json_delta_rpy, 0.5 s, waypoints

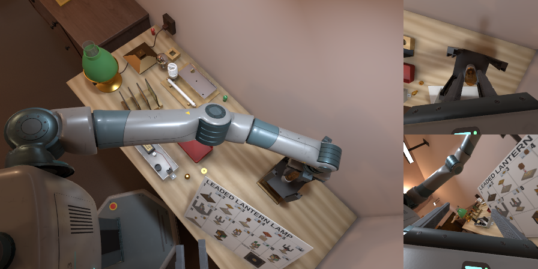R 366 -85 1033, 13 99 5, 51 -3 -86, 128. L 789 69 987, 0 0 -100, 80 -60 0, 42. Base. Camera 382 -32 1927, 10 33 -94, 98 -22 3

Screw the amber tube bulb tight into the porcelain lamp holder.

{"right": {"position": {"x": -0.1, "y": 0.2, "z": 0.1}, "rotation": {"roll": -0.1, "pitch": 0.0, "yaw": 0.0}}, "left": {"position": {"x": 0.2, "y": 0.0, "z": -0.6}, "rotation": {"roll": 0.1, "pitch": 0.1, "yaw": 70.2}}}
